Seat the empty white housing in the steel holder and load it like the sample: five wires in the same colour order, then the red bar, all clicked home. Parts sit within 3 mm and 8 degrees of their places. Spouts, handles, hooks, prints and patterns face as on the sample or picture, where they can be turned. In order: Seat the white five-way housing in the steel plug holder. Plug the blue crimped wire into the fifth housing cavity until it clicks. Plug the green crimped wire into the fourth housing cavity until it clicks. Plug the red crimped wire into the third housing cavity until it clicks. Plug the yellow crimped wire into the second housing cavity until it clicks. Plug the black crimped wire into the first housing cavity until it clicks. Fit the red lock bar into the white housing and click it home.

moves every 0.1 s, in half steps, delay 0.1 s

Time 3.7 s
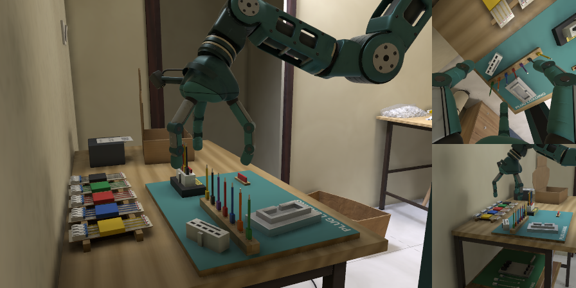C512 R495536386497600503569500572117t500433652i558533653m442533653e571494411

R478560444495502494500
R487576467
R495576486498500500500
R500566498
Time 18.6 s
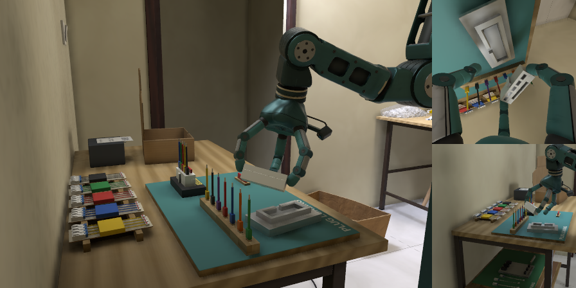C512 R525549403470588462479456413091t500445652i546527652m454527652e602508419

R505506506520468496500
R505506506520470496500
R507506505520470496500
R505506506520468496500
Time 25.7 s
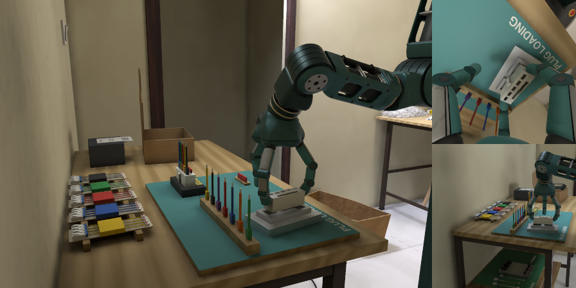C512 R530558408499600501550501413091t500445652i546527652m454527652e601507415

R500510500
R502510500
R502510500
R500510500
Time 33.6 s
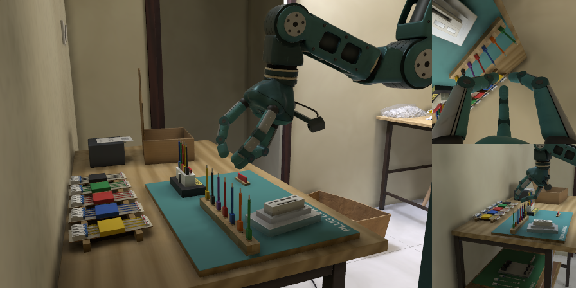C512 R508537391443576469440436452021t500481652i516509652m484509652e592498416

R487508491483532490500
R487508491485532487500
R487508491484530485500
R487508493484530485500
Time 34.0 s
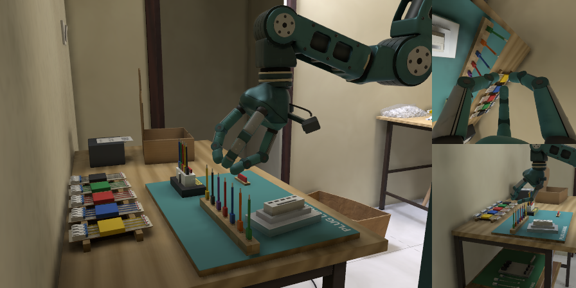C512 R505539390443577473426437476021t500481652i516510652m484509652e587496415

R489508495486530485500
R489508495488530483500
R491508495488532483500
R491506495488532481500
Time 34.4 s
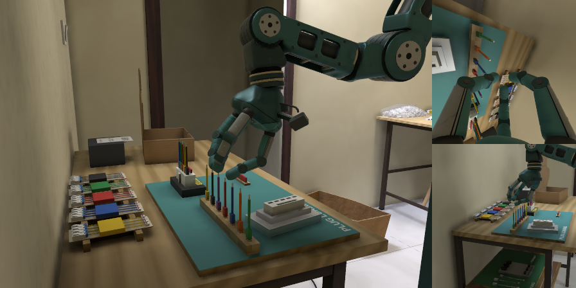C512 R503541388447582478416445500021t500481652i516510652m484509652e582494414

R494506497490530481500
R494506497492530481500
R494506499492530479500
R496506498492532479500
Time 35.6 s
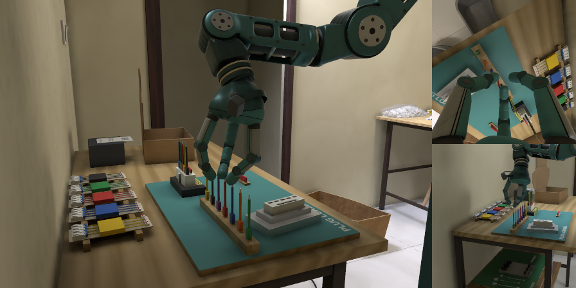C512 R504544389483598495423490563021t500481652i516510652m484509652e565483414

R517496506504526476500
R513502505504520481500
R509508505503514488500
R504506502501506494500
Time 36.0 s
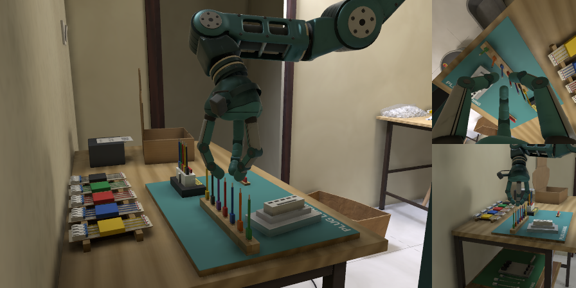C512 R507543391498600500434499575021t500481652i516510652m484509652e562480414

hold
R500500500500500500500
hold
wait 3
R500512498t500505500i496498500m504497500
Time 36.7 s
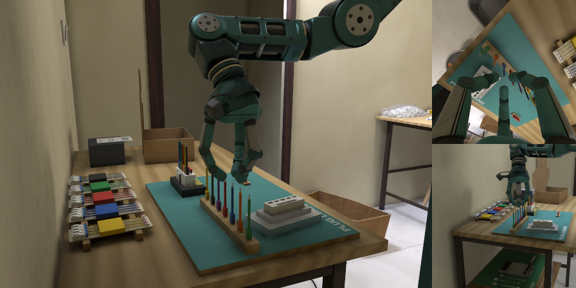C512 R508544391500600500436500577021t500481652i516510652m484509652e561480414

R500522498
R498526498t500505500i496498500m505497500
R500524500t500505500i496497500m505497500
R500516500t500505500i496497500m505497500
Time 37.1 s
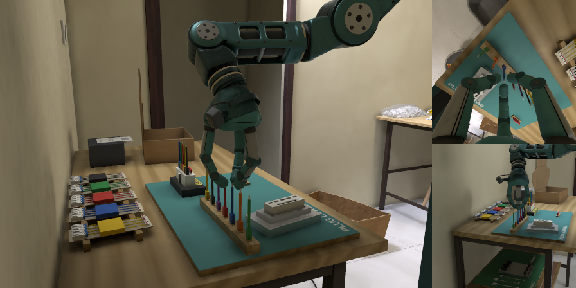C512 R508548391500600500436500577013t500486652i513508652m487507653e561479414

R500508500t500505500i496497500m505497500
Rt500505500i495497500m505497500
Rt500505500i495497500m505497500
R500500500t500501499i497499498m503498498
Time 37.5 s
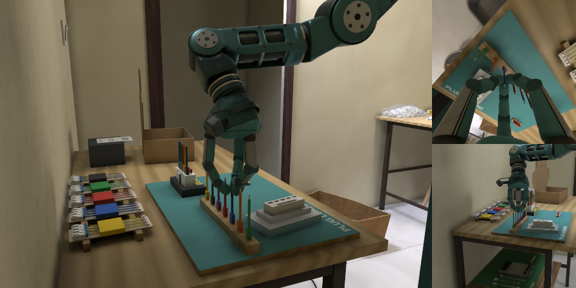C512 R508550391500600500436500577002t500491653i509505653m492504654e560478413

R500502500t500504497i494496495m507496495
R500502500500500498500
hold
Ri495497497m505497497
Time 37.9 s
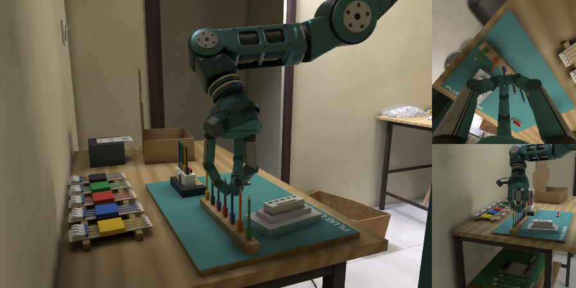C512 R508550391500600500436500577000t500492652i508505652m494504652e560478413

R500498500t500505497i493496496m507496496
R500482500t500508496i489494494m511494493
R502468502500504500500t500509495i488493493m512493492
R513470507500518500500
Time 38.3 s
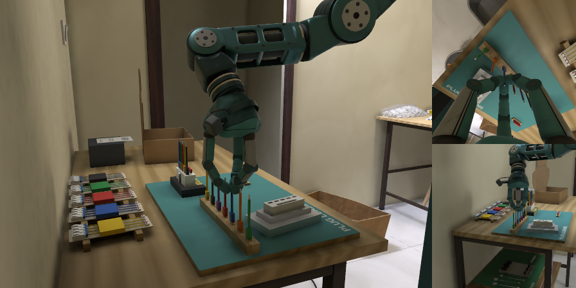C512 R507548391500600500436500577000t500492652i508505652m494504652e561479414

R523476512500530500500
R529482513500538500500t500508496
R527484513500540500500
R527488513500538500500
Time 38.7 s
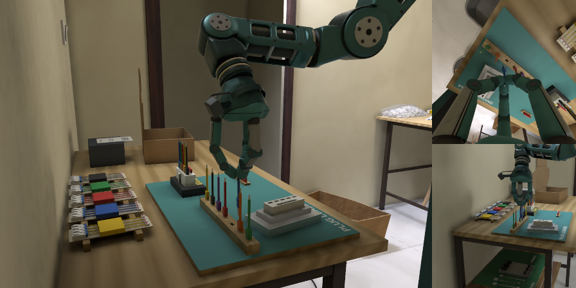C512 R511543393500600500452500588000t500493652i508505652m494503652e568486416

R527488513500538500500
R527488513500538500500
R525488514500538500500
R527488513500538500500
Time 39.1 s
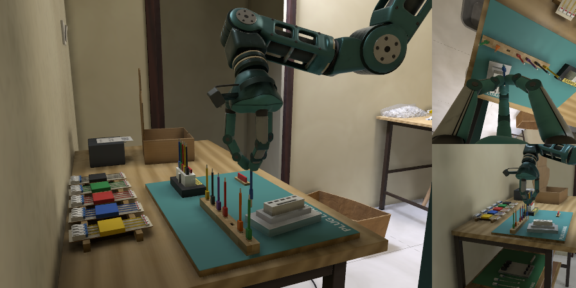C512 R518540396500600500482500598000t500492652i508505652m494503652e581493419

R527488513500540500500
R527488513500538500500
R527488513500538498500
R527488513500538498500
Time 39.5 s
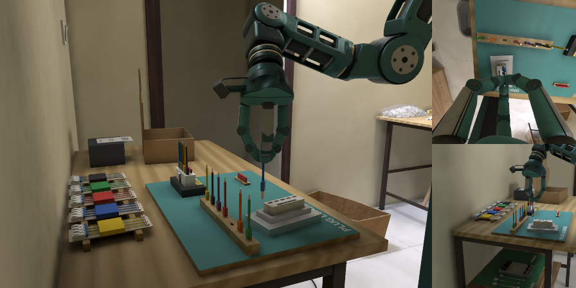C512 R523538398500600500507500600000t500492652i508505652m494503652e588497420

R527488513500538500500
R527490513502538500500
R527492513502538500500
R529494513500538500500
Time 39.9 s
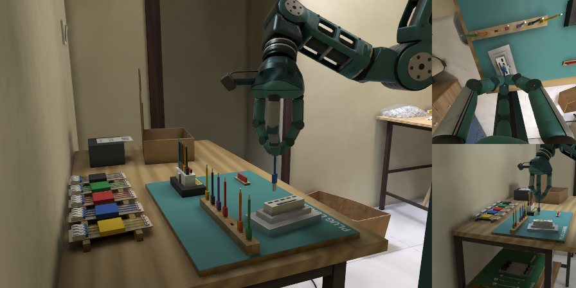C512 R530535402500600500538500592000t500492652i508505652m494503652e599500421

R530498515500538500500
R532508517500536500500
R532518517500532500500
R525522514500520500500
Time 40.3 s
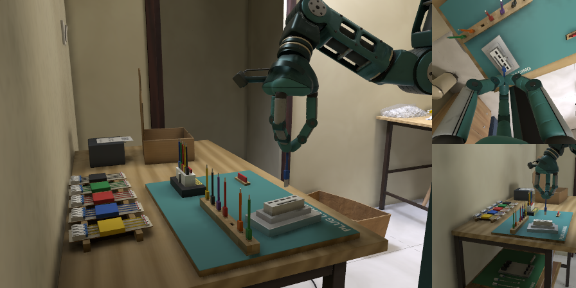C512 R535535405500600499560500580000t500492652i508505652m494503652e607502422

R515520507502508500500
R504512504502502500500
hold
R500502500
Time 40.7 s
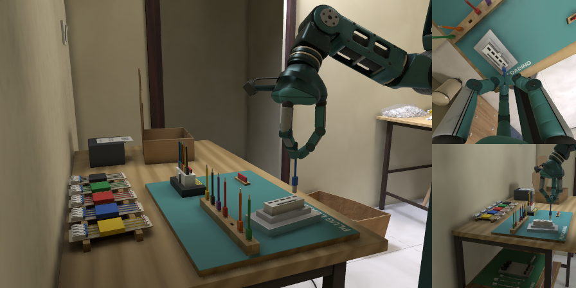C512 R539539407500600500567500574000t500492652i508505652m494503652e613503422

hold
hold
hold
hold
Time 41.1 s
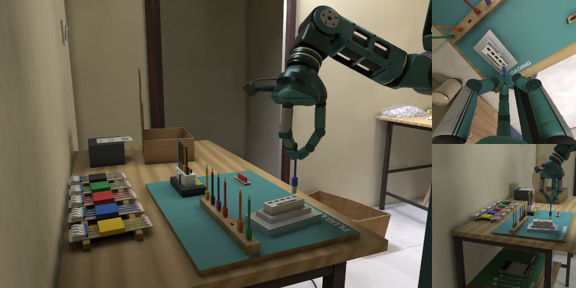C512 R539539406500600500567500574000t500492652i508505652m494503652e613503422

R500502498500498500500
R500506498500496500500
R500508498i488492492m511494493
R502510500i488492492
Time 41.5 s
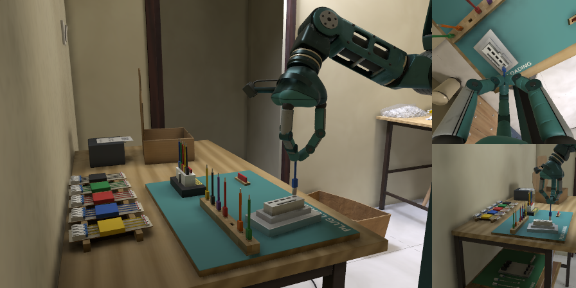C512 R539540406500600500566500575000t500492652i508505652m494503652e613503422

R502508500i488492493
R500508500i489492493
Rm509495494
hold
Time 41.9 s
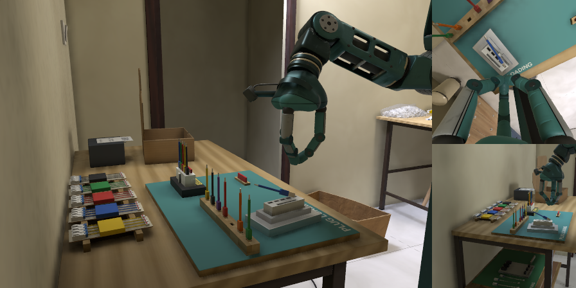C512 R539541406500600500566500575000t500492652i507504651m496502650e614503422

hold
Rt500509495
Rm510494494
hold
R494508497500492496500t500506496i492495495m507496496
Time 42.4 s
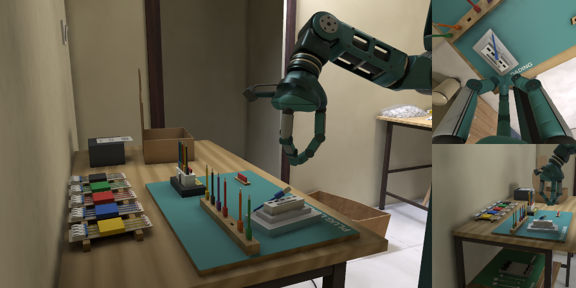C512 R539541406500600500566500575000t500492652i507504652m496503651e614503422

R483522494499484490500t500497498i501501498m497502499
R473532491501476486500t500489500i509505500m488507501
R469538489500472484500t500488501i511506501m486508502
R473532489499474486500
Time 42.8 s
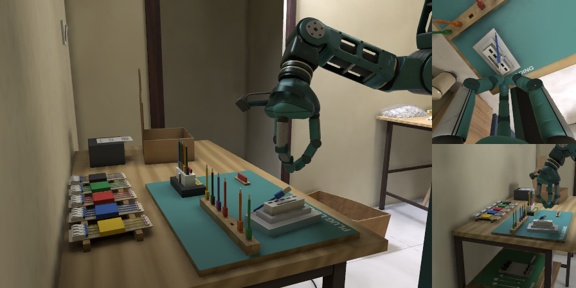C512 R536546405506600501557496582004t500488651i509505651m493504650e607502422

R481522492497482490500i505503501m495503501
R492510497498490496500t500499500
Rt500501500i499500500
Rt500501500
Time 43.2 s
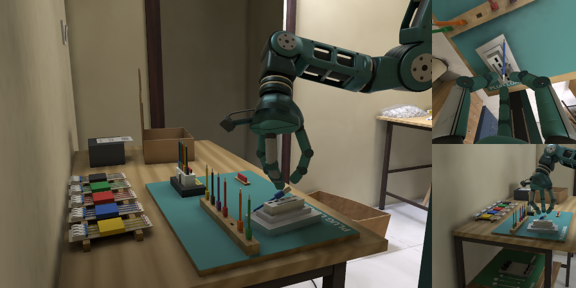C512 R532551403514599501544493589025t500479653i518510652m482510652e598500421

hold
R500500498m498501500
hold
hold
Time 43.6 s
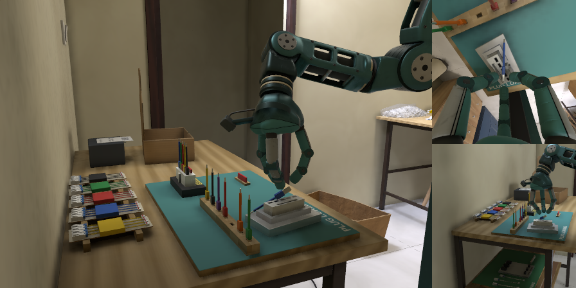C512 R532551403514599501544493589024t500480653i517510652m482511652e598500421

Rm498501500
hold
Rm498501500
hold
Rm498501500
hold
Rm498501500
hold
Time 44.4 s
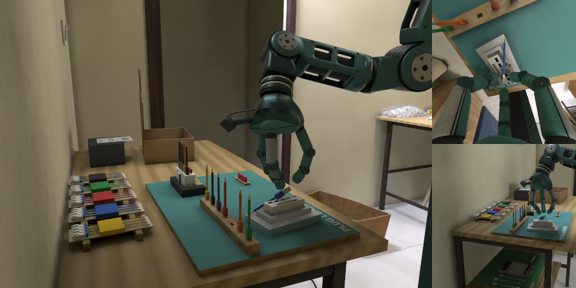C512 R532551403514599501545493589028t500480653i517510652m477513652e598500421

Rm498501500
Rm498501500
Rm498501500
R500508500m498501500
R500520500500502500500m498501500
R500526500m498501500
R500526500500504498500m497501500
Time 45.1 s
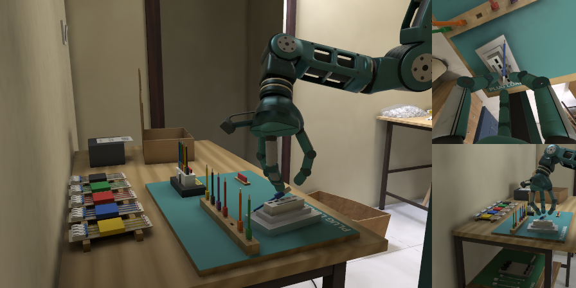C512 R532553403514599501545493589030t500480653i517510652m474515652e598500421

R500522500
R500516500m497502500
R500510500
Rm498501500
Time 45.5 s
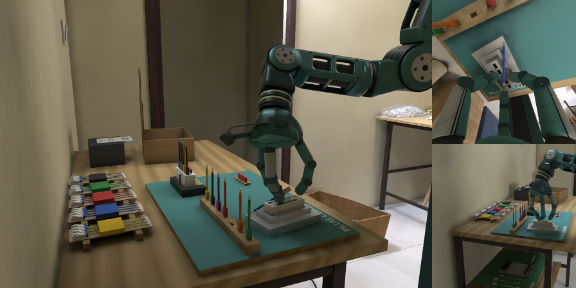C512 R532557403515599500546493588032t500480652i517510652m471516652e598500421

hold
hold
Rt500502500i498499500
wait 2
Rt500502500i498499500
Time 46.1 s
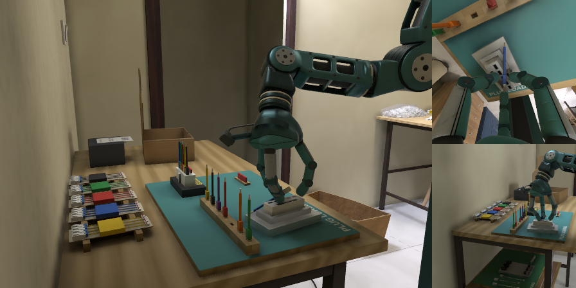C512 R532557403514599500546493588031t500481652i516509652m470517652e598500421

hold
Ri498499500
Ri498499500
hold
Ri498499500
hold
Ri498499500
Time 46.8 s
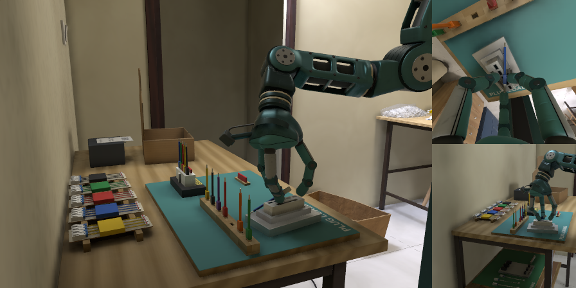C512 R532557403514599500546493588028t500482653i513507652m470517652e598500421

Ri498499500
hold
Ri498499500
Ri498499500
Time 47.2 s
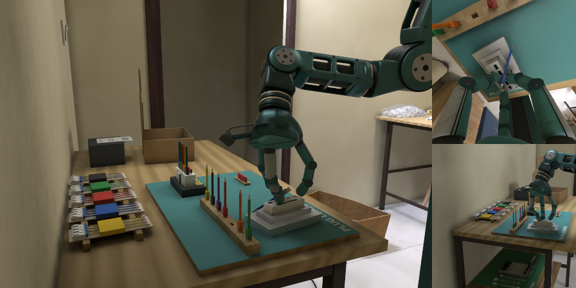C512 R532557403514599500546493588027t500482653i511506652m470517652e598500421

hold
hold
hold
hold
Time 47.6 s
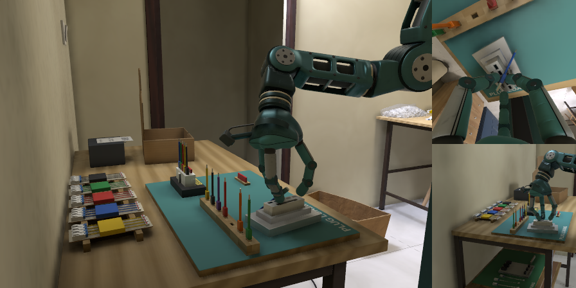C512 R532557403514599500546493588026t500482653i509505653m470517652e598500421

R500500500500512500500
R500498500500522500500
R500498500500516500500
hold
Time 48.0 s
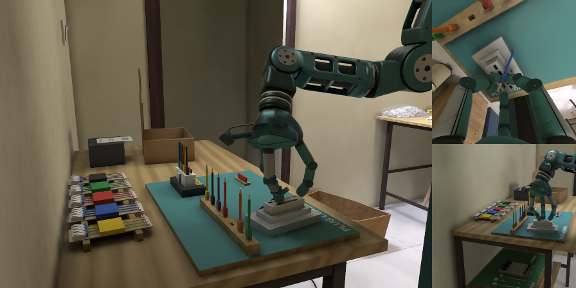C512 R532557403514599498555494583025t500483652i509505652m470517652e600500421

hold
hold
hold
hold
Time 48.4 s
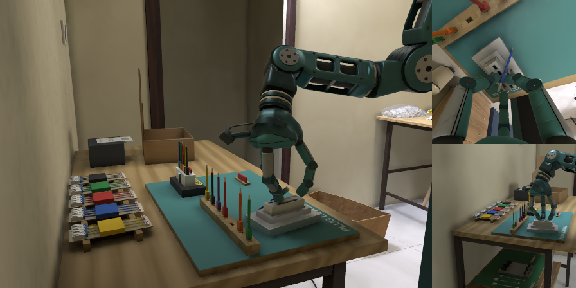C512 R532557403514599498555493583025t500483652i509505652m470517652e600500421

Rt500502500i498499500
hold
Rt500502500
Rt500503500i498499499
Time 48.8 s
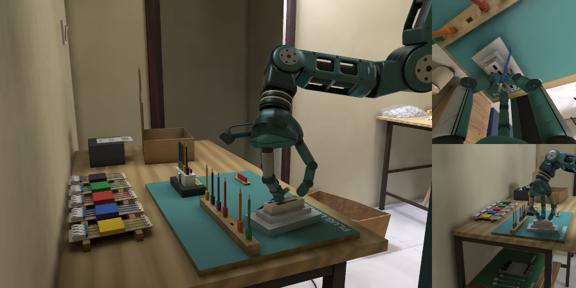C512 R532557403514599498555493583023t500484653i509505653m470517652e600500421

Ri497499499
Rt500503500
Rt500503500
hold
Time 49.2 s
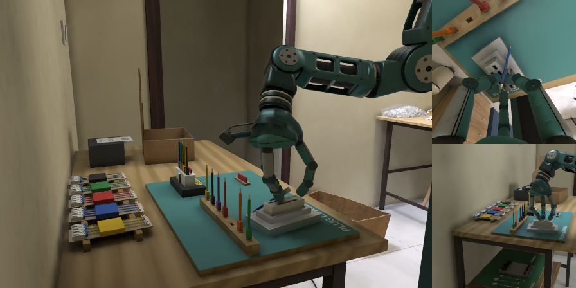C512 R532557403514599498555493583022t500486653i508505653m470517652e600500421

Rt500503500i497498499
hold
hold
R500500500
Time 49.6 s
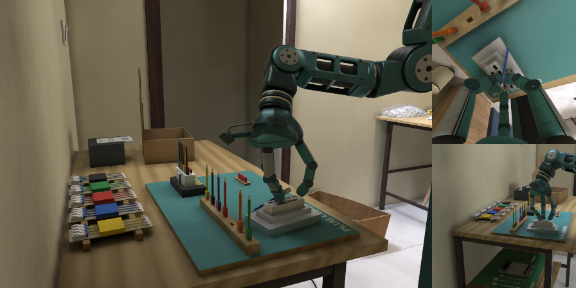C512 R532557403514599498555494583022t500487654i509505654m470517652e600500421

R500498500
R502486500500498502500
R504474502500492504500
R508472503501482508500
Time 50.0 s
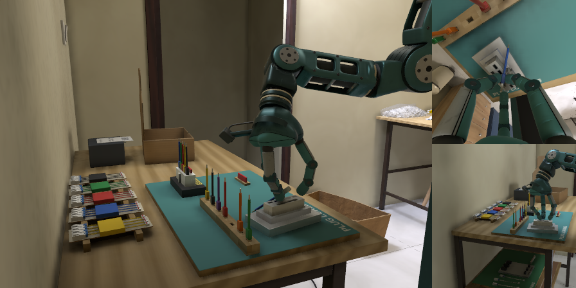C512 R532555403513599499554494584022t500487654i509505654m470517652e600501421

R513478505499472508500
R515486505499464506500
R513492505497462506500
R513496505496462504500
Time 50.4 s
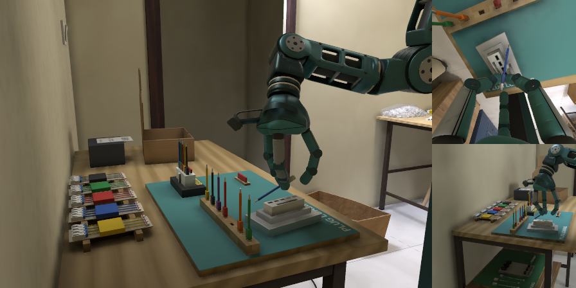C512 R535551404507600500535497594022t500487654i509505654m470517652e602501422

R513496507498462504500
R513496507499462506500
R513496505499462506500
R515498507500464504500
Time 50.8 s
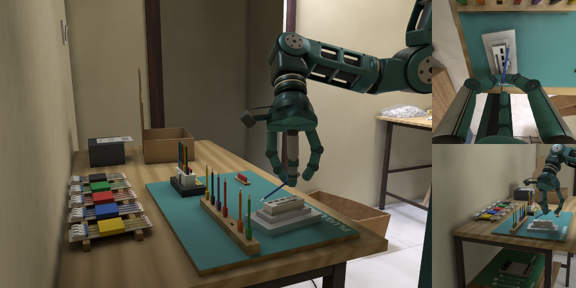C512 R537550405503600500507500600022t500487654i509505654m470517652e602501422

R517502508502466502500
R519510510504478498500
R521518510505492493500
R521522510505498491500
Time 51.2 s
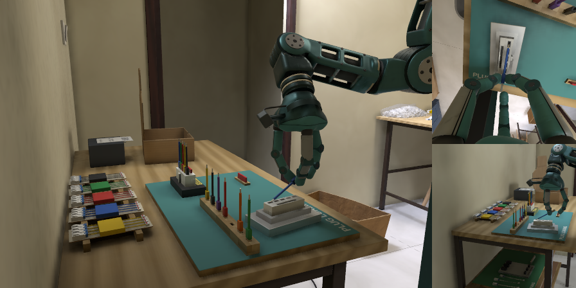C512 R541551407502600502487498599022t500487654i509505654m470517652e603501422

R521522512505500491500
R519520512507500491500
R519520510507500491500
R515518509507500491500
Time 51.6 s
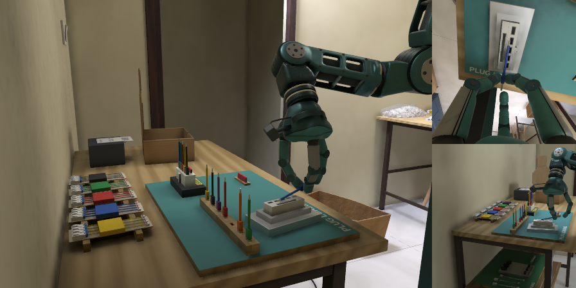C512 R546556410509599507487494599022t500486654i508505654m470517652e604501422

R511516505509500489500
R502512502509500487500
R498510498509500487500
R498508498509500489500
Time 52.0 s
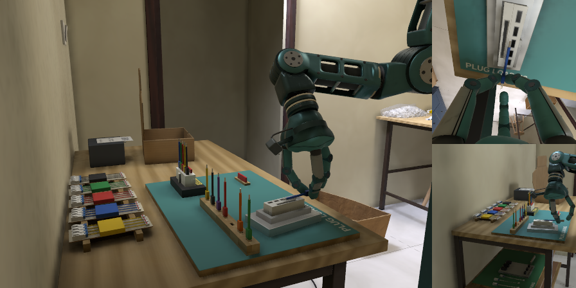C512 R548559411517598513486490598022t500486654i508505654m470517652e600501422

R498508498509500489500
R498508498509500489500
R498508498509500489500
R498510498509500489500
